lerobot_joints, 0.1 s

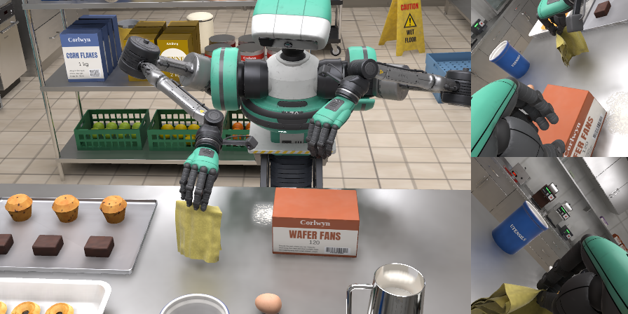R joints -38 132 44 114 32 -52 88, 634 -206 156, 55 -18 -82, 84 11 53, 0, tips 14 37 125, 21 50 126, 4 49 125, -13 47 121, -28 49 109. L joints 109 57 -74 124 88 -67 29, 447 67 200, 10 -10 -99, -73 67 -14, 20, tips 15 -29 124, 21 -64 125, 4 -65 126, -13 -64 122, -27 -67 109. Torso joints 219. Camera 1702 -12 872, -87 -9 -48, -8 100 -4
{"right_j1.pos": -38.0, "right_j2.pos": 132.3, "right_j3.pos": 44.4, "right_j4.pos": 114.2, "right_j5.pos": 31.6, "right_j6.pos": -52.4, "right_j7.pos": 87.5, "right_grip.pos": 0, "right_thumb_x.pos": 14.4, "right_thumb_y.pos": 37.1, "right_thumb_z.pos": 124.8, "right_index_x.pos": 20.6, "right_index_y.pos": 50.4, "right_index_z.pos": 125.5, "right_middle_x.pos": 4.1, "right_middle_y.pos": 49.3, "right_middle_z.pos": 125.2, "right_ring_x.pos": -13.0, "right_ring_y.pos": 47.2, "right_ring_z.pos": 121.1, "right_little_x.pos": -27.7, "right_little_y.pos": 48.8, "right_little_z.pos": 109.3, "left_j1.pos": 108.7, "left_j2.pos": 57.3, "left_j3.pos": -73.8, "left_j4.pos": 124.3, "left_j5.pos": 87.9, "left_j6.pos": -66.7, "left_j7.pos": 29.3, "left_grip.pos": 21, "left_thumb_x.pos": 15.1, "left_thumb_y.pos": -29.3, "left_thumb_z.pos": 124.2, "left_index_x.pos": 20.9, "left_index_y.pos": -64.3, "left_index_z.pos": 125.2, "left_middle_x.pos": 3.9, "left_middle_y.pos": -64.6, "left_middle_z.pos": 125.6, "left_ring_x.pos": -12.8, "left_ring_y.pos": -64.4, "left_ring_z.pos": 121.9, "left_little_x.pos": -27.2, "left_little_y.pos": -67.1, "left_little_z.pos": 109.1, "t1.pos": 218.9}

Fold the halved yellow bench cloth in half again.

{"right_j1.pos": -31.1, "right_j2.pos": 130.1, "right_j3.pos": 42.4, "right_j4.pos": 116.6, "right_j5.pos": 48.9, "right_j6.pos": -50.6, "right_j7.pos": 76.0, "right_grip.pos": 0, "right_thumb_x.pos": 16.0, "right_thumb_y.pos": 51.8, "right_thumb_z.pos": 119.9, "right_index_x.pos": 20.1, "right_index_y.pos": 43.6, "right_index_z.pos": 122.6, "right_middle_x.pos": 4.7, "right_middle_y.pos": 47.4, "right_middle_z.pos": 123.9, "right_ring_x.pos": -13.0, "right_ring_y.pos": 47.2, "right_ring_z.pos": 121.1, "right_little_x.pos": -27.7, "right_little_y.pos": 49.3, "right_little_z.pos": 109.2, "left_j1.pos": 108.7, "left_j2.pos": 57.3, "left_j3.pos": -73.8, "left_j4.pos": 124.3, "left_j5.pos": 87.8, "left_j6.pos": -66.7, "left_j7.pos": 29.3, "left_grip.pos": 21, "left_thumb_x.pos": 15.1, "left_thumb_y.pos": -29.4, "left_thumb_z.pos": 124.2, "left_index_x.pos": 20.9, "left_index_y.pos": -64.4, "left_index_z.pos": 125.2, "left_middle_x.pos": 3.9, "left_middle_y.pos": -64.7, "left_middle_z.pos": 125.7, "left_ring_x.pos": -12.8, "left_ring_y.pos": -64.5, "left_ring_z.pos": 121.8, "left_little_x.pos": -28.0, "left_little_y.pos": -67.1, "left_little_z.pos": 109.3, "t1.pos": 218.9}
